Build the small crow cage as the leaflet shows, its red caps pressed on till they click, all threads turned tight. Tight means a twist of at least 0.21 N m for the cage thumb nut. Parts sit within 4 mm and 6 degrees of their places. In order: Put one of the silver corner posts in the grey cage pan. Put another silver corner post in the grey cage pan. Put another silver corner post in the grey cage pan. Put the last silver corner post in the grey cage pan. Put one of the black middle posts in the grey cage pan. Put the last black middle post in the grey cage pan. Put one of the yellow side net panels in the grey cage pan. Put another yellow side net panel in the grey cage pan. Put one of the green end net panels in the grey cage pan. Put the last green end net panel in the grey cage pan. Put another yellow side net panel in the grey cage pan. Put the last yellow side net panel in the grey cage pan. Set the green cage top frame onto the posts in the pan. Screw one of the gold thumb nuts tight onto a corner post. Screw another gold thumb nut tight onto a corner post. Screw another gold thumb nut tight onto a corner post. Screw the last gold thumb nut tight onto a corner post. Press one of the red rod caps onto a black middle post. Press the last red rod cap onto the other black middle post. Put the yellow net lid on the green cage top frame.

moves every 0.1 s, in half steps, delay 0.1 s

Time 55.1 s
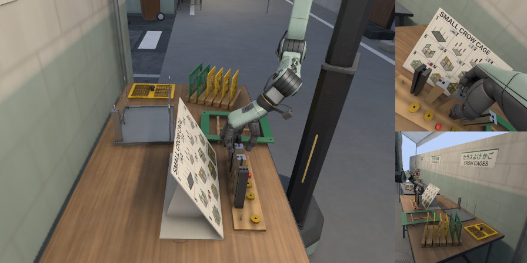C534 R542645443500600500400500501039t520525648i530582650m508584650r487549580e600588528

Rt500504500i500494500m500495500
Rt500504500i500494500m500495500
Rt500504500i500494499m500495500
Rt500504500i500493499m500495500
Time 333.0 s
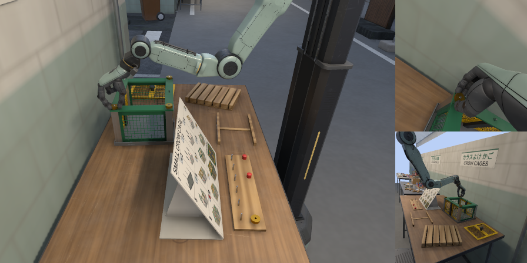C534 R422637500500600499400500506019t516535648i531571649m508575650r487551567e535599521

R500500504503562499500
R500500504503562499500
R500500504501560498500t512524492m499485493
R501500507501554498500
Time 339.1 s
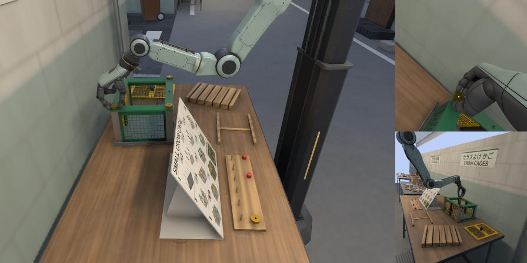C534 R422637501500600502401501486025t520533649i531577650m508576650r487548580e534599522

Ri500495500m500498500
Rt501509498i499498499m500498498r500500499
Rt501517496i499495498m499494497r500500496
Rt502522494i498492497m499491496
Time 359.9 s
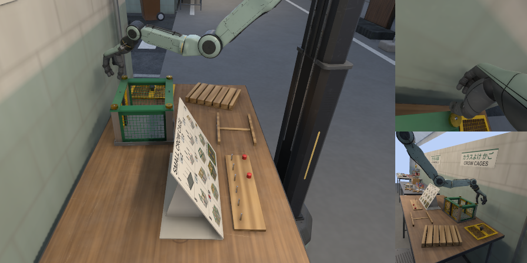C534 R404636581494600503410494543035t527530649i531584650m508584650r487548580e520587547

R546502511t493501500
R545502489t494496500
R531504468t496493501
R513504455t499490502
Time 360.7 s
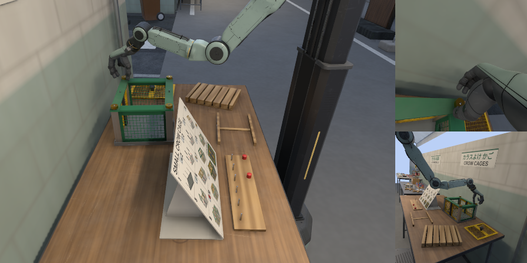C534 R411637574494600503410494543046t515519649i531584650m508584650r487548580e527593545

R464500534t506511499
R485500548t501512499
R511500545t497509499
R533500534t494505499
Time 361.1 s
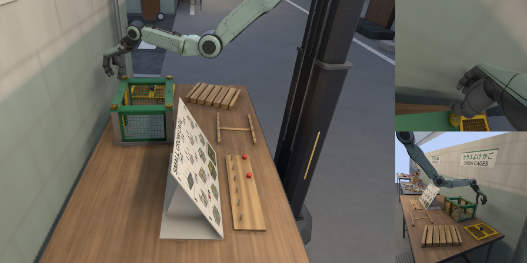C534 R405636581494600503410494543035t527530649i531584650m508584650r487548580e520587547

R544502510t493500500
R545502486t494496500
R531504468t496493501
R516504457499500497500t499490502
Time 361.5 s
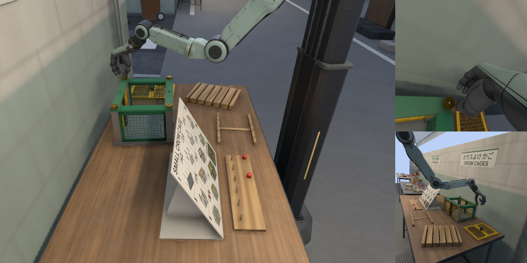C534 R413636582494600503410493543028t517537647i531584650m508584650r487548580e527593548

R509504462496500494500t503490502
R506506474494498488500t507492502
R503502490t506497501
R501500498497500496500t502501500
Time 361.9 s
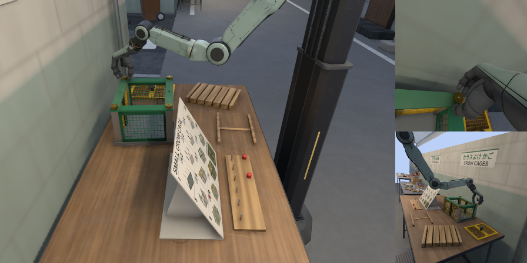C534 R416637576499600501409498542039t518526649i531584650m508584650r487548580e528594545

R504500502
R501500503t500503499
Rt500502500
hold
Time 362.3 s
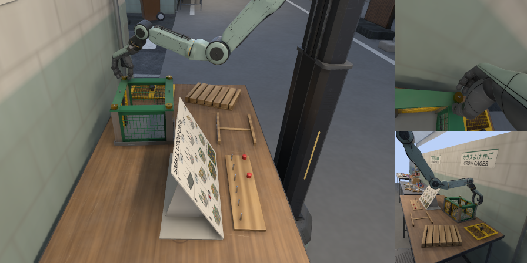C534 R416637576499600500410500543037t520528649i531584650m508584650r487548580e528594546

R500500500
hold
hold
hold
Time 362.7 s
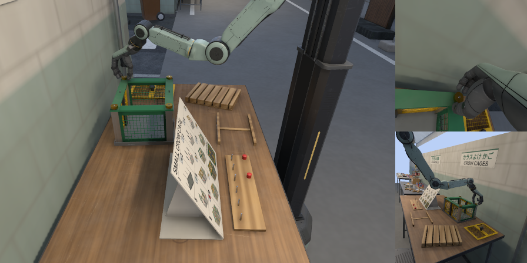C534 R416637576500600500410500543036t520529649i531584650m508584650r487548580e528594546

R494498504503500504500
R488496506506500510500
R478498496
R465500485
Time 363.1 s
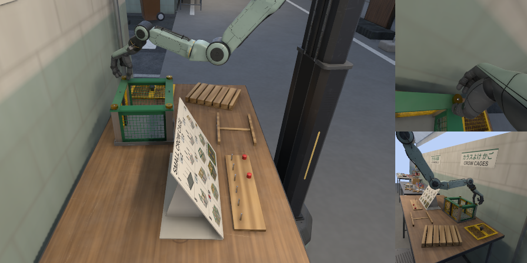C534 R414637577496600503410495543040t519525649i531584650m508584650r487548580e528594545

R454500493
R451500514t502510499
R465500536t499514498
R487500549t496514497
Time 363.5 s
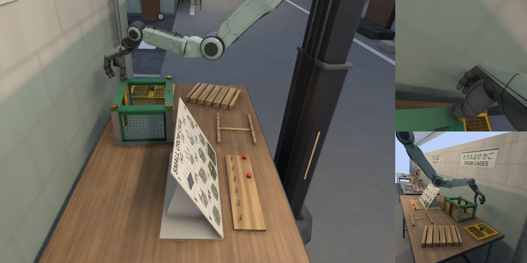C534 R405637576496600503410495543041t524524650i531584650m508584650r487548580e522589546

R515500552t494508498
R535498542t497501500
R548496510t499496501
R552500481t500494501
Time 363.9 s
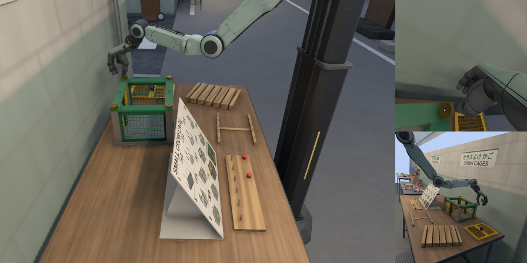C534 R410636586495600503410495543031t519534648i531584650m508584650r487548580e522588550

R537502456
R517502446
R502502463496500494500
R495504487494500488500
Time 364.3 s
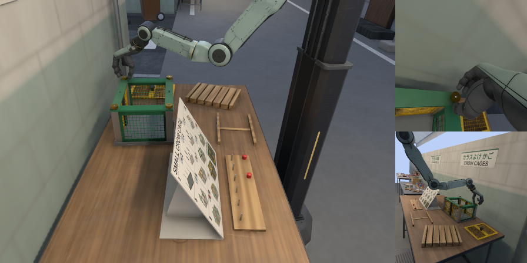C534 R416637577495600503410495543036t519529648i531584650m508584650r487548580e530595545

R496502500495500491500
hold
hold
hold
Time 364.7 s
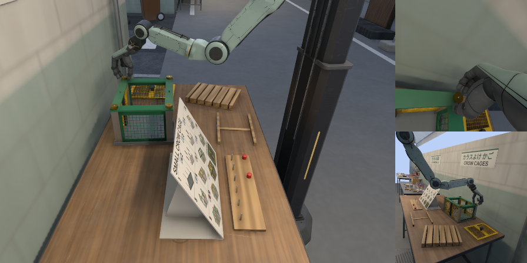C534 R416637576500600500410500543036t519529648i531584650m508584650r487548580e527593546

hold
hold
hold
Rt500503500i500495499m500497500
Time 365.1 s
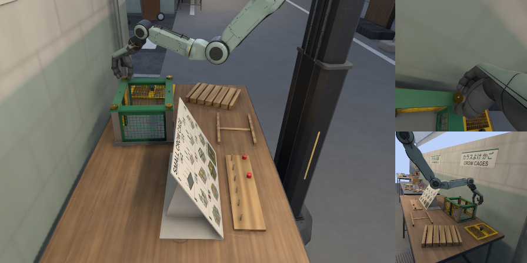C534 R416637576500600500410500543036t519529648i531584650m508584650r487548580e527593546

Rt500504500i500493499m500495500
Rt500504500i500494500
Rt500504500i500496500m501495500
Rt500499500i500496500m501495500
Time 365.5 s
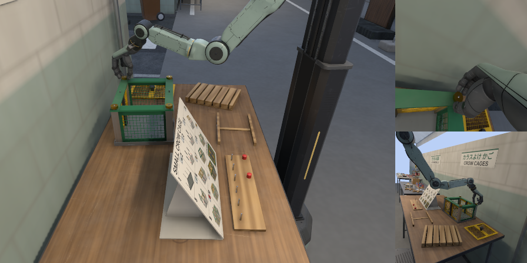C534 R416637576500600500410500543027t519532648i531577650m508579650r487548580e527593546

Ri500495500m500495500
Ri499500500m500495500
Ri500501500m500495500
Rm500495500
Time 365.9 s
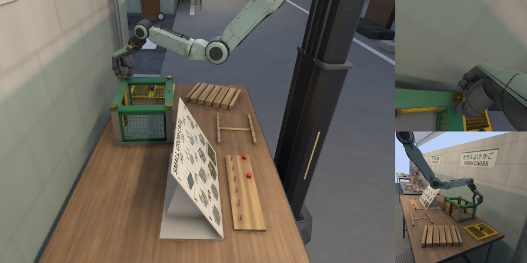C534 R416637576500600500410500543025t519531648i531575650m508573650r487548580e527593546

Ri500499500m500499500
Rt501508499i499495499m499497498r500500499
Rt501512497i499493498m499495497r500500496
R501500498500510500500t501513497
R500500500500526500500t501514497i499493498m500494498r500500496
R500500500500540500500t502516496i499491497m500493497r500500497
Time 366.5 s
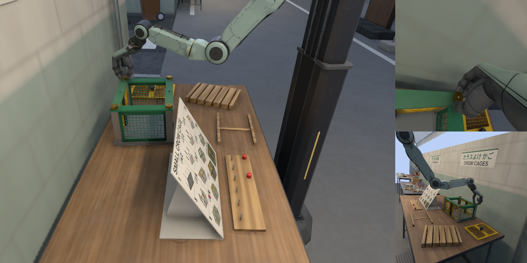C534 R416637576500600500411500545020t519533648i531575650m508571649r487548577e527593545

R500498500500548500500r500500497
R498500499500554500500t503519495i498489497m500491496r500500497
R498500499501556498500t504521494i498488497m500490496r500501497
R498498499503556499500t505524493m499489496r500501497
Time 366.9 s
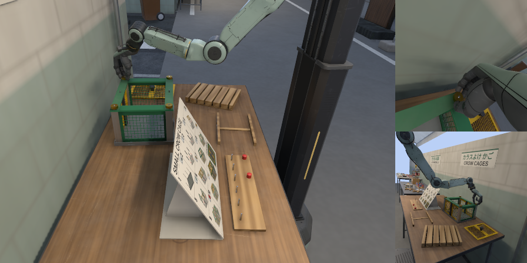C534 R416637576500600499432501574019t517534648i531573650m508570649r487548573e524591542

R498500499502556501500t505525493i498488496r500501497
R498500499500556500500m499489495
R498500499501556498500t506525492r500501498
R496500498501552498500
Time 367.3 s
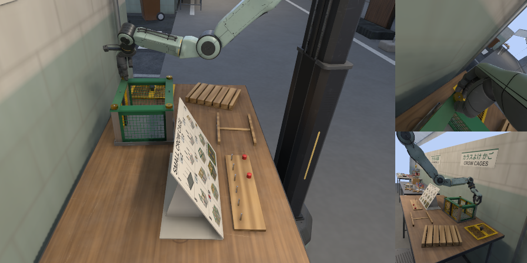C534 R416637576499600500469500595018t517534648i531573650m508570649r487549569e515585539

R496500498500544500500
R496498500500530500500t507525492r499502499
R496498500498514499500
hold
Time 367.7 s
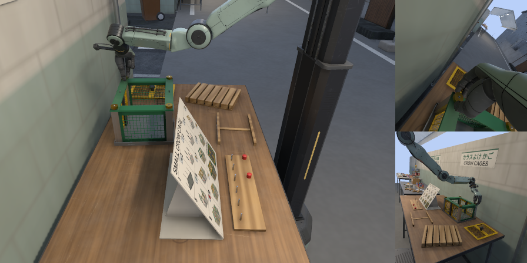C534 R417637576500600500502500600018t517534648i531573650m508570649r487551568e506574538

R496500500500500500500
hold
hold
hold
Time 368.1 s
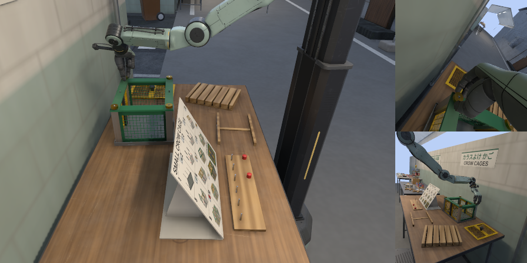C534 R417637576500600500504500600018t517534648i531573650m508570649r486552567e505573538

hold
R496498500t504513497i499494498m500495498
R496496500t500501500i500499500m500499500
Rt500499500i500501500m500501500
hold
Rt501500500i500501500m500501500
R496498498500496500500t501500500i500501500
